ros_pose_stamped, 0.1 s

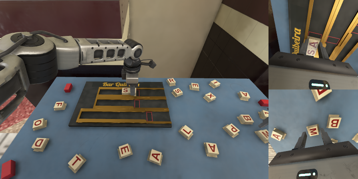R 323 -488 38, 0 0 -100, 98 21 0, 48. L 536 7 35, 0 0 -100, -100 1 0, 33. Base. Head 0 46. Camera 120 0 466, 70 0 -72, 0 -100 0
right_pose: {position: {x: 0.3226, y: -0.4878, z: 0.0381}, orientation: {x: 0.628, y: 0.778, z: 0.003, w: 0.000}}
right_gripper: {position: 0.0478}
left_pose: {position: {x: 0.5360, y: 0.0068, z: 0.0354}, orientation: {x: 0.704, y: -0.711, z: 0.001, w: 0.000}}
left_gripper: {position: 0.0328}
base: {forward: 0.0000, left: 0.0000, turn_left: 0.000}
head: {pan: 0.000, tilt: 0.801}

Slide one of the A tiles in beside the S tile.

right_pose: {position: {x: 0.3226, y: -0.4878, z: 0.0231}, orientation: {x: 0.627, y: 0.779, z: 0.002, w: 0.001}}
left_pose: {position: {x: 0.5360, y: 0.0158, z: 0.0334}, orientation: {x: 0.703, y: -0.711, z: 0.000, w: 0.000}}
left_gripper: {position: 0.0222}
base: {forward: -0.0001, left: 0.0001, turn_left: 0.000}
